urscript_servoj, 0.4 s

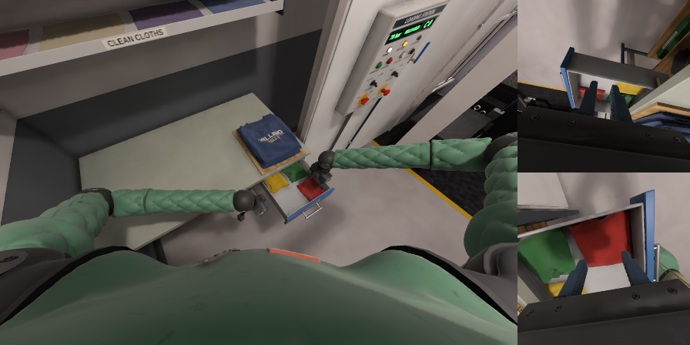R joints 67 54 -114 104 61 -54 -59, 602 -325 802, 0 0 -100, -85 -52 0, 58. L joints 37 39 -91 123 19 -59 35, 443 -30 856, 27 -42 -87, 85 53 0, 22. Torso joints 921. Base. Head 0 58. Camera 131 -3 1665, 52 0 -85, 0 -100 0
servoj([1.1732, 0.9381, -1.9918, 1.8169, 1.0658, -0.9421, -1.0223]) # right
rq_move(121) # right
servoj([0.6430, 0.6776, -1.5922, 2.1491, 0.3331, -1.0315, 0.6067]) # left
rq_move(204) # left
set_torso([0.921])
set_base([0.000, 0.000, 0.0000])
set_head([-0.0016, 1.0127])

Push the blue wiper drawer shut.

servoj([1.1640, 0.9583, -1.9921, 1.8502, 1.0356, -0.9347, -0.9996]) # right
rq_move(132) # right
servoj([0.6426, 0.6774, -1.5922, 2.1498, 0.3320, -1.0323, 0.6071]) # left
set_base([0.000, 0.000, -0.0003])
set_head([-0.0027, 1.0104])
